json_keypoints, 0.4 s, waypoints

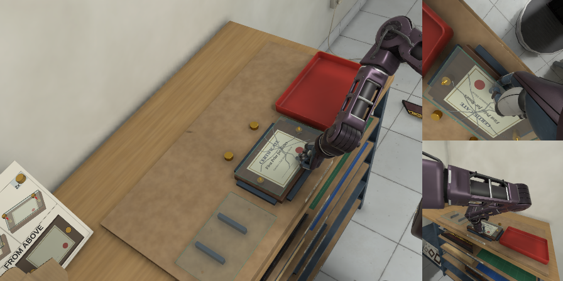R 473 -130 81, 94 1 -34, -34 0 -94, 0, tips 20 62 85, 20 71 105, 6 70 106, -8 34 55, -18 33 50. Base. Camera 94 533 1089, 47 -43 -77, -79 -59 -15
{"arm": {"points": [360.1, -130.8, 122.3, 476.3, -130.1, 90.7, 469.5, -130.1, 71.9], "thumb": [20.0, 61.8, 85.5], "index": [19.9, 71.4, 105.0], "middle": [5.6, 69.8, 105.8], "ring": [-8.4, 33.5, 55.5], "little": [-17.7, 33.2, 49.7]}, "base": [0.0, 0.0, 0.000]}

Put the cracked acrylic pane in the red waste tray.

{"arm": {"points": [358.2, -133.2, 125.6, 475.2, -130.1, 97.0, 468.8, -130.2, 78.0], "thumb": [21.9, 70.7, 75.3], "index": [19.7, 64.9, 105.1], "middle": [5.6, 66.9, 105.3], "ring": [-8.5, 33.5, 55.6], "little": [-17.4, 33.2, 49.6]}}
